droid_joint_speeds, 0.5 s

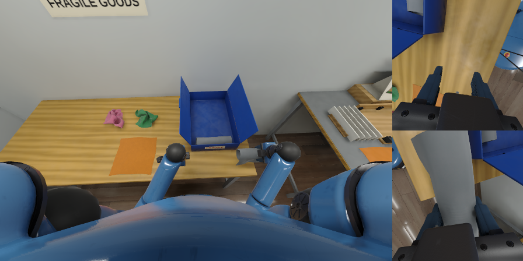R joints 31 -11 137 11 -108 -118, 368 -341 164, 34 1 -94, 94 4 34, 56. L joints -33 -11 133 -9 -109 -59, 353 77 142, 26 1 -97, -96 -4 -26, 54. Torso joints 718. Base. Head 0 58. Camera 100 0 830, 53 0 -85, 0 -100 0

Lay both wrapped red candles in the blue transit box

[-0.59, -0.05, 0.09, -0.19, 0.08, 0.50, 0.53, 0.63, -0.20, 0.15, 0.16, 0.09, -0.56, 0.42, 0.000, 0.000, 0.000, 0.000, 0.00, 0.00]
